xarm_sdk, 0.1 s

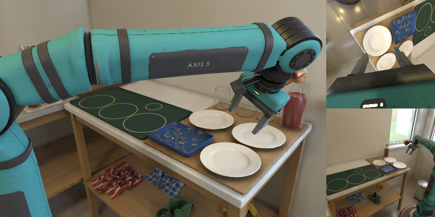R 522 -258 214, 22 40 -89, 20 87 44, 73. Camera -60 -451 500, 72 57 -40, 61 -79 -4
arm.set_servo_cartesian([522.0, -258.3, 213.9, 153.6, 6.4, 163.7])
arm.set_gripper_position(563)

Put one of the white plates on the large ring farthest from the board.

arm.set_servo_cartesian([510.1, -273.3, 186.3, 142.1, 6.8, 156.4])
arm.set_gripper_position(517)
